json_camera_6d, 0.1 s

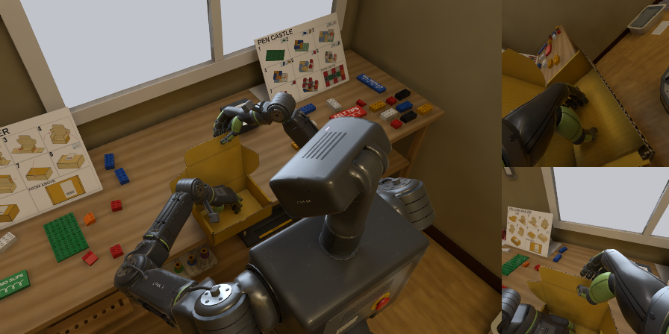R -89 -89 1203, -53 73 43, -55 -69 47, 18, tips 15 32 124, 21 64 125, 4 66 125, -13 66 122, -28 68 109. L -79 154 1308, -3 63 78, -84 41 -36, 54, tips 15 -12 124, 21 -80 125, 4 -81 125, -13 -81 122, -27 -84 109. Base. Camera 1082, 0 -68 -73
{"right": {"position": [-0.089, -0.089, 1.203], "rotation": [-0.641, -0.014, -0.767, -0.553, -0.685, 0.474], "gripper": 0.018, "thumb": [0.015, 0.032, 0.124], "index": [0.021, 0.064, 0.125], "middle": [0.004, 0.066, 0.125], "ring": [-0.013, 0.066, 0.122], "little": [-0.028, 0.068, 0.109]}, "left": {"position": [-0.079, 0.154, 1.308], "rotation": [0.546, 0.660, -0.517, -0.838, 0.410, -0.361], "gripper": 0.054, "thumb": [0.015, -0.012, 0.124], "index": [0.021, -0.080, 0.125], "middle": [0.004, -0.081, 0.125], "ring": [-0.013, -0.081, 0.122], "little": [-0.027, -0.084, 0.109]}, "base": [0.000, 0.000, 0.000]}

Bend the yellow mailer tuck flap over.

{"right": {"position": [-0.089, -0.089, 1.205], "rotation": [-0.642, -0.015, -0.767, -0.552, -0.685, 0.475], "gripper": 0.013, "thumb": [0.015, 0.033, 0.124], "index": [0.021, 0.059, 0.125], "middle": [0.004, 0.061, 0.125], "ring": [-0.013, 0.061, 0.122], "little": [-0.028, 0.063, 0.109]}, "left": {"position": [-0.079, 0.161, 1.313], "rotation": [0.546, 0.657, -0.519, -0.837, 0.414, -0.357], "gripper": 0.052, "thumb": [0.015, -0.014, 0.124], "index": [0.021, -0.080, 0.125], "middle": [0.004, -0.080, 0.125], "ring": [-0.013, -0.082, 0.122], "little": [-0.027, -0.084, 0.109]}, "base": [0.000, 0.000, 0.000]}
